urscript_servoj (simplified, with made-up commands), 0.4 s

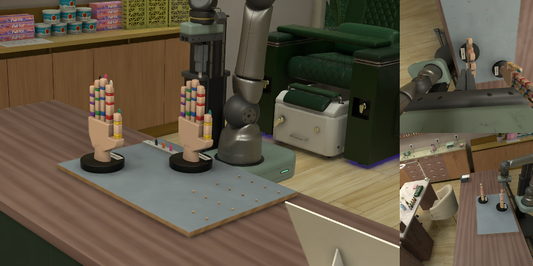R joints 112 -9 38 95 5 93 -67, 175 -321 297, -1 0 -100, -12 -99 0, 1. Torso joints 318. Base. Camera 1435 -1541 670, -68 66 -30, 69 72 3
servoj([1.9487, -0.1613, 0.6620, 1.6567, 0.0927, 1.6183, -1.1703])
rq_move(252)
set_torso([0.318])
set_base([0.000, 0.000, 0.0000])

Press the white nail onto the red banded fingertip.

servoj([1.9089, -0.0868, 0.7196, 1.6198, 0.0592, 1.5893, -1.0625])
rq_move(255)
